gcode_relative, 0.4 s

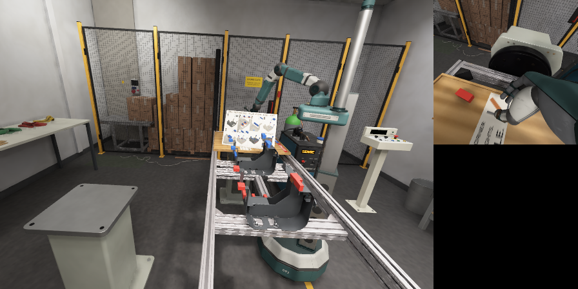R 636 -233 110, 33 40 -85, 33 -90 -29, 25, tips 15 27 124, 22 66 125, 4 67 125. Base. Camera 72 1406 517, 43 -84 -34, -88 -47 5

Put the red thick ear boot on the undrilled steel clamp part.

G91 G1 X-0.1 Y-0.9 Z0.0 A0.0 B0.0 C0.0 S24.8
M100 (base) 39.6 1.9 5.6
